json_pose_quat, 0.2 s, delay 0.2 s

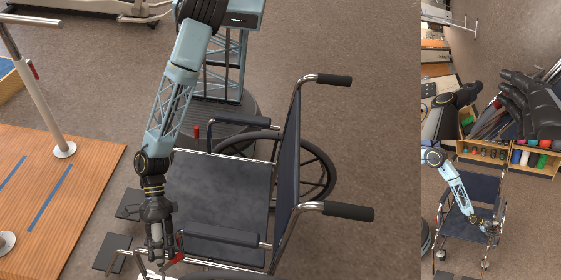R 1003 64 592, 75 28 -60, -56 -22 -80, 32, tips 0 -28 176, 30 26 178, 0 27 178, -30 24 178. Camera 1340 287 1523, -65 -14 -74, -21 98 0
{"arm": {"position": [1.003, 0.064, 0.592], "rotation": [0.366, -0.737, 0.506, -0.259], "gripper": 0.032, "thumb": [0.000, -0.028, 0.176], "index": [0.030, 0.026, 0.178], "middle": [0.000, 0.027, 0.178], "ring": [-0.030, 0.024, 0.178]}}

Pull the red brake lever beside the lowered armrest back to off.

{"arm": {"position": [1.002, 0.067, 0.592], "rotation": [0.368, -0.736, 0.508, -0.256], "gripper": 0.031, "middle": [0.000, 0.026, 0.178], "ring": [-0.030, 0.029, 0.179]}}
